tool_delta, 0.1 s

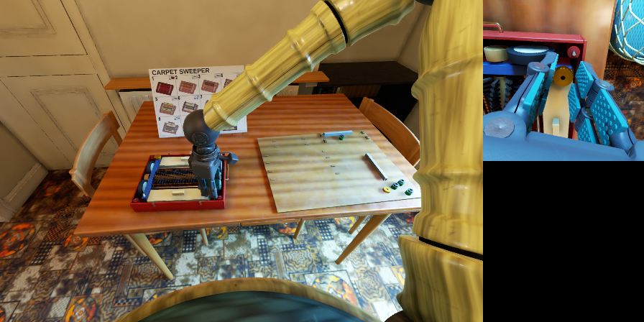R -98 512 398, -1 100 0, -21 0 -98, 25. Base. Head -8 44. Camera 1372, 0 70 71, 100 0 0

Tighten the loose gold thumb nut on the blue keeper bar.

R499500496500500500492 B500500500
